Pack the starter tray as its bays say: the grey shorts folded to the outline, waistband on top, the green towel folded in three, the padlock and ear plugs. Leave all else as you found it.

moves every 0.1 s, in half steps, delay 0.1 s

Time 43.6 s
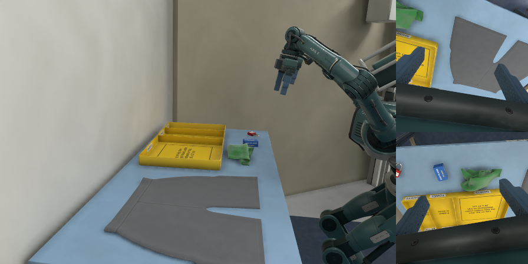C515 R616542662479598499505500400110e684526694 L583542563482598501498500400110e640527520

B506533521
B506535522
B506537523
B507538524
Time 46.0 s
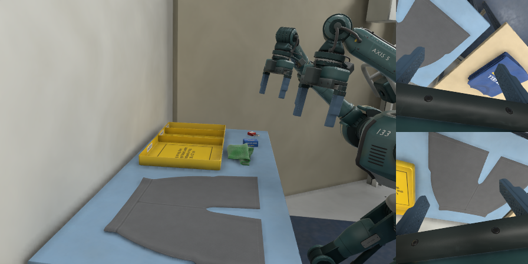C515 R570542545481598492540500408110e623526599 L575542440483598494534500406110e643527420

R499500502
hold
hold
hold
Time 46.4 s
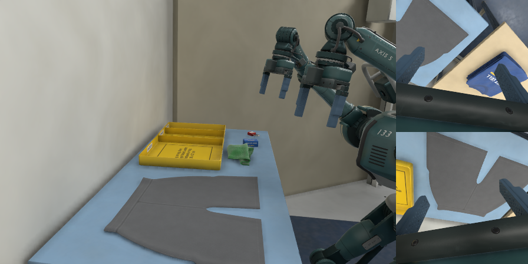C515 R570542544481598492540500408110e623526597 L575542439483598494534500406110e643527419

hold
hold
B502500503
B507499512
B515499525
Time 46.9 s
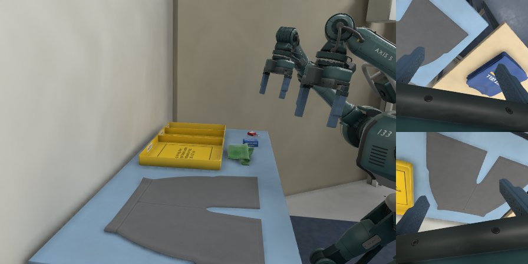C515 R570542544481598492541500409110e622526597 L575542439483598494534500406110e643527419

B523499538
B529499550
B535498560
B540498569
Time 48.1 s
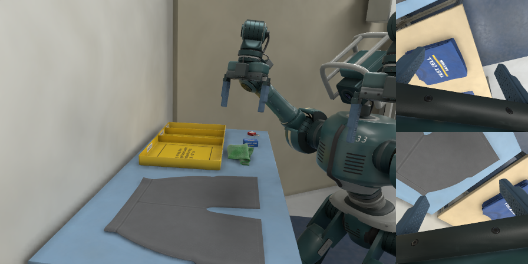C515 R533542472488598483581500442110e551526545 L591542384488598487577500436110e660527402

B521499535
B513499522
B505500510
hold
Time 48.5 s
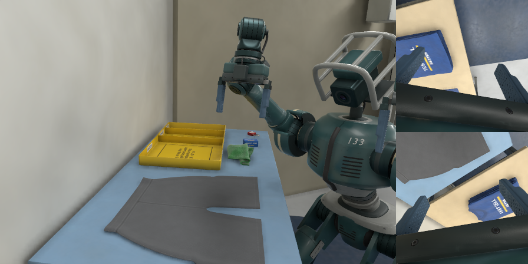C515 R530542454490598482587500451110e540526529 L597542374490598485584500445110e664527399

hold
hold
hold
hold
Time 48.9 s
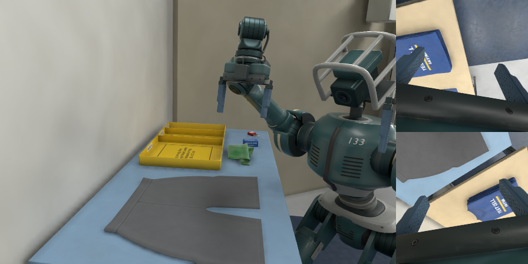C515 R531542454490598482587500451110e540526529 L598542374490598485584500445110e664527399

hold
R497502501500502500500 L496502505500502500500
R492504503500504500497 L489504510500504500497
R483508503499508502500 L480508519501506498500
R476510504498510504496 L471510528501510498494
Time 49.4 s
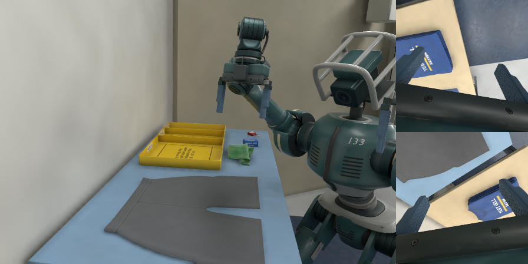C515 R530542454490598482587500450107e540526529 L597542375490598485583500444109e664527399

R468516507498514504500 L459516540501514498500
R460520510498518504494 L450520549501516498495
R450526512497524505500 L441526558502520496500e463494509
R446532512495526506495 L435530562502524496494e456492512
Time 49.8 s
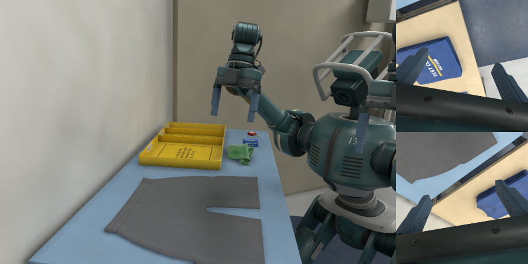C515 R524545456485597482581502442097e538528531 L589545383490599487578499437098e659527400

R442536514495528506500 L433536566502526496500e453496511
R440538514497528505494 L433538566502526496495e451502510
R441540512497528505500 L437542563502526496500e451504510
R441542512497530507494 L440544560502526496494
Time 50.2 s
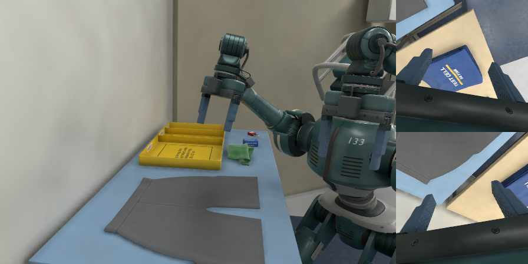C515 R513552458478596483570503429088e534531536 L577551394491599489567498426088e649526402

R442542514497530507500 L444544557504526497500
R443544513497528507495 L445546554504526497495
R443548513495528506500 L450550549502526496500
R443548513497528507494 L453550546502526496494e456512512
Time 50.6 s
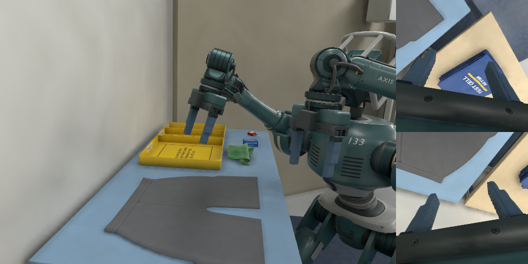C515 R499562462469594487551504414075e531535538 L563562408492599493549498413076e638528404

R443550513497528507500 L457552544502526496500
R444550511497528507494 L460554541502526496495
R446552512495530506500 L463556536502526496500
R446552512495530506495 L467556533502526496495
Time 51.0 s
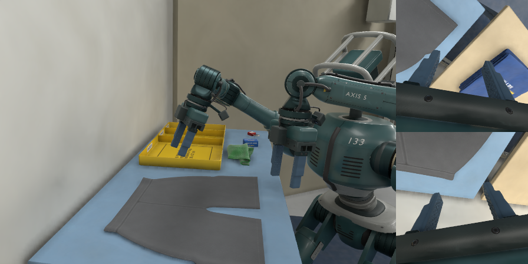C515 R487573464462592491532504405063e528539539 L554573417494600495532497405065e629532406

R446556512497528507500 L470556530502526496500
R446556512497528505494 L474558527502526496494e468524507
R446556512497528505500 L478560523502524496500e473524505
R446556512497528507496 L482560520502524496495e475526501
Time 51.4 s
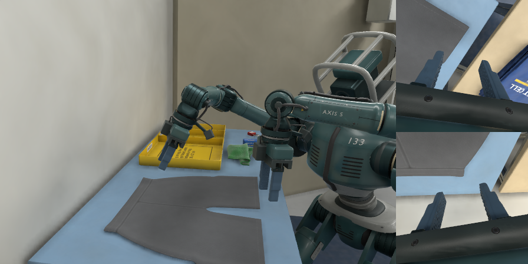C515 R476584467457590497511502401052e525544538 L547585424496600497513498401054e621537407

R448558511497524507500 L486560515502526496500e477530498
R449560509497518505500 L489562510502526496495e481528498
R449566509500510504500 L494564508502524496500
R450568507500506504495 L496564505502520496500
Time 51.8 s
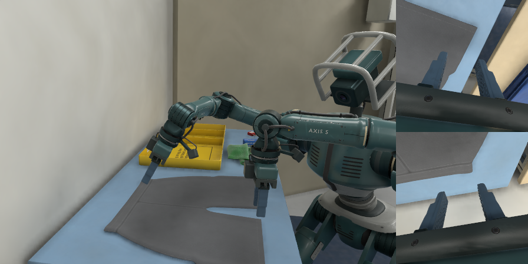C515 R465597469453588503493500400048e523551535 L544598427499600499495499400044e616543407

R452570508500506504500 L499566502501512498500
R455570507500506504500 L500568500500504500497
R457564506500506504500 L501564498
R464558505499504502497 L500558500
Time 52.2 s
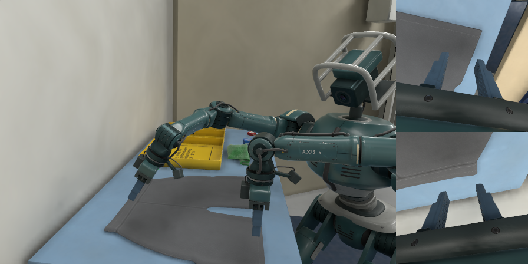C515 R454611471451587506488500401043e522559531 L544612428500600500485500401041e614550406

R472546502499504502500 L498548499e495516497
R479536503 L500538500
R486524502 L500524500
R490514502 L500516500
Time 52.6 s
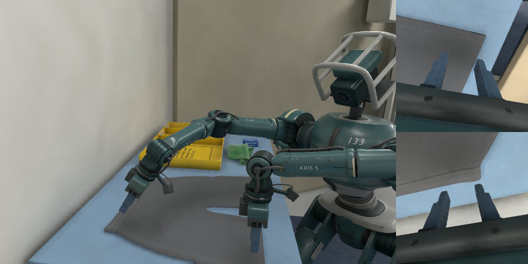C515 R448622472450586507486500401040e521566527 L544622428500600500485500401041e613554405

R496506500
hold
hold
hold
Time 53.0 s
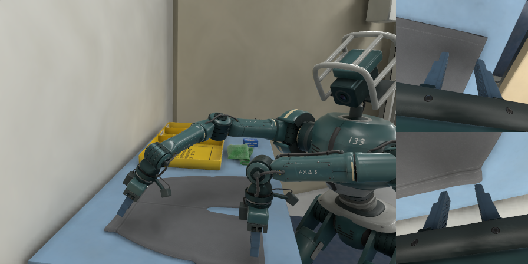C515 R447624472449586507486500401040e521567526 L544625428500600500485500401041e613555404

R501506498 L501506498
R502514496500502500500 L504516495
R501524494 L505524494
R502528492 L504528491
R502530492499500502500 L506530492
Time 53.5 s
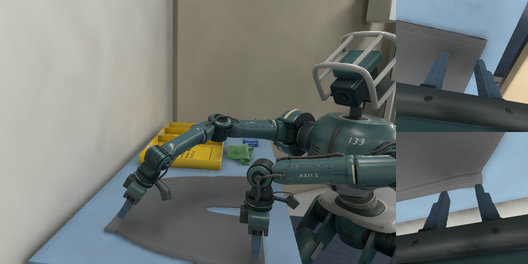C515 R447626471450586508485500401040e522569525 L544627427500600500485500401041e613557404

R502530492 L506530492
R503524493 L505526494
R503520495 L504520495
L504510497
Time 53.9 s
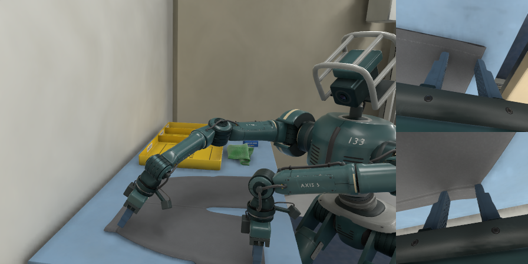C515 R448632470449586507485500401040e522572523 L545633426500600500485500401041e613560402

hold
hold
R500500500
L498500499
R497502501 L498502499
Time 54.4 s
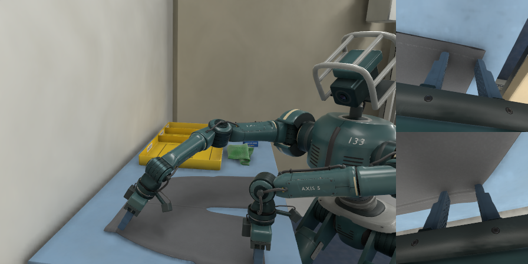C515 R448634469449586507485500401040e522573523 L546635425500600500485500401041e614560402

R497506501 L500506500
R496508500 L500508500
R496506500 L500508500
R496506500 L500506500
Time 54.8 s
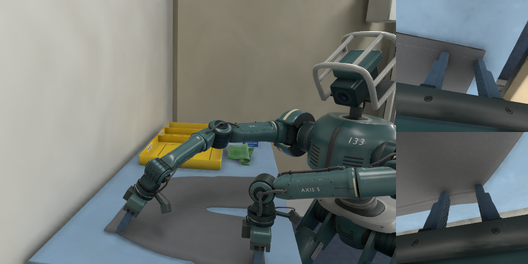C515 R447635470449586507485500401040e522574522 L546636425500600500485500401041e613561402

R497508501 L499506502
R497508501 L499508502502502501497
R496506500 L500508500
R496508500 L501508498500500500500
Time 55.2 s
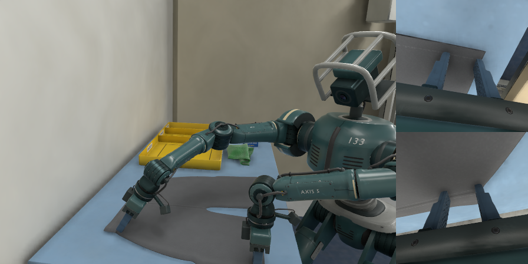C515 R446636470449586507485500401040e523575522 L546637425499600500485500401039e613562402

hold
hold
R497508501500500500494 L501508498499500497496
hold
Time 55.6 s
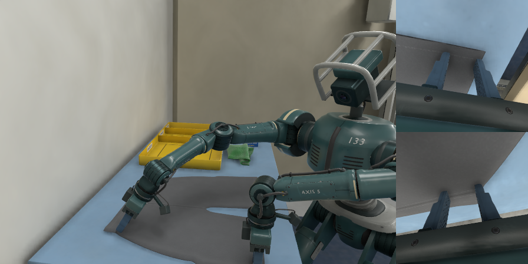C515 R446636470449586508485500401040e523575521 L546637425499600501485500401035e613562402

R496508500
hold
R498508499500500500496 L501508498500500500496
R498510499
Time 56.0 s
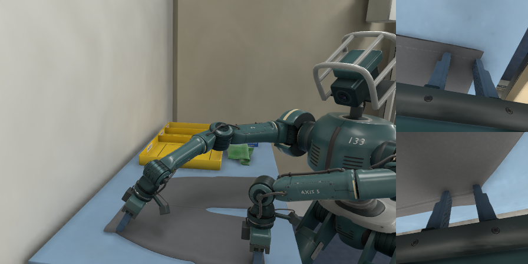C515 R446636470449585508485500401031e523575521 L546637425500600501485501401031e613562402

R498510499500500500496 L501508498498500499495
hold
R498510499500500500495 L501508498498500499496
hold
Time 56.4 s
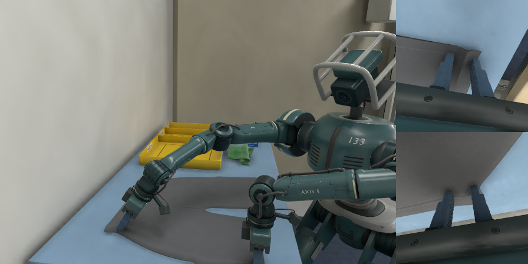C515 R446636470448585508485500401023e523575521 L546637426500600500485500401023e613562402

R498510499498500499496 L500508496500500500495
hold
R498510499501500498495 L502508496499500497496
hold
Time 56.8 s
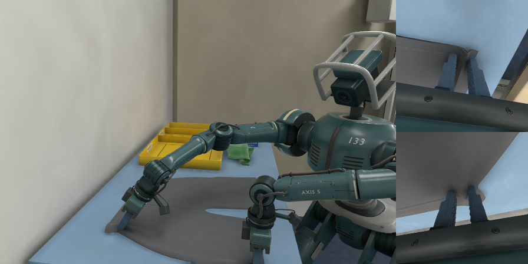C515 R446636470448585508485500401015e523575521 L546637426499600501485501401015e613562401

R500510500500500500496 L502508496498500499495
hold
R498510499500500500496 L502508496499500497497
R498510499501500498500
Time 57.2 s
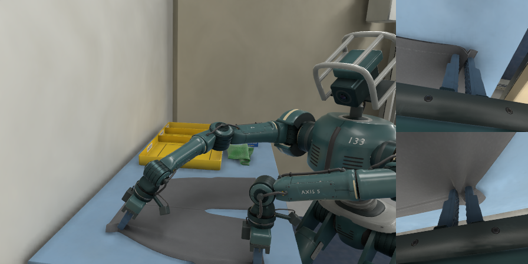C515 R446636470448585508485500401010e523575521 L546637425499600500485500401007e613562402

L501508498500500500497
R499510502499500497496
hold
R497510501500500500500 L501508498499500497500
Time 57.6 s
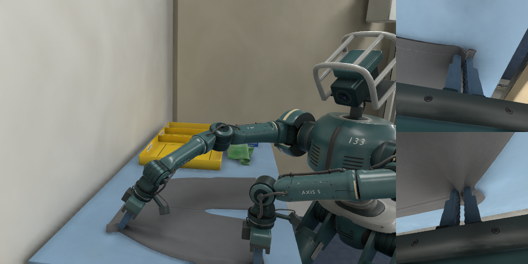C515 R446636470449585508485500401008e523575520 L546637425499600501485501401005e613562401

hold
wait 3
R499510502 L501510498
hold
L501508498
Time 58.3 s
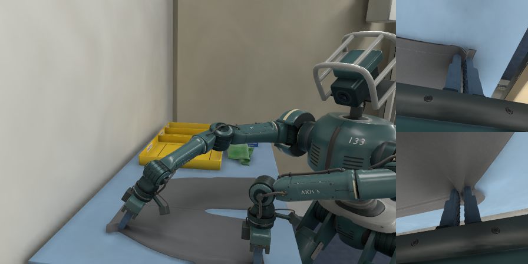C515 R446636470448585508485500401008e523575521 L546637425500600500485500401005e613562402

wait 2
L500504500
R499506502 L501498503
R498502504501500498500 L503488508
R498496504 L503474512
R497490505 L503460517
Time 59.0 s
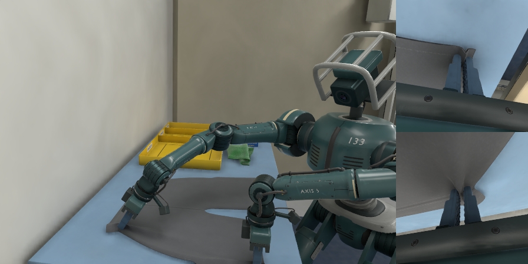C515 R446636470449585508485500401008e523575521 L546636426500600500485500401005e613562402

R499482506 L503454521500498500500
R499478506501500498500 L503450526
R499478506 L504450529
R500480504 L504448529e498468514
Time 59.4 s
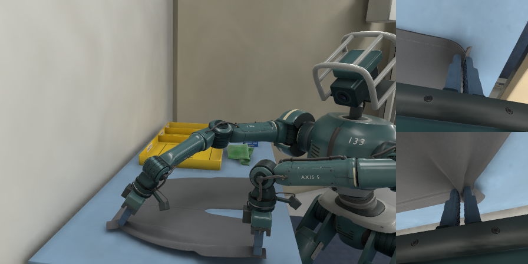C515 R446633471449586508485500401008e522573522 L546627431500600500485500401005e614557403

R501480507 L503448530e499466517
R501480507 L503448530
R501480507 L504450533
R501480507 L503452535
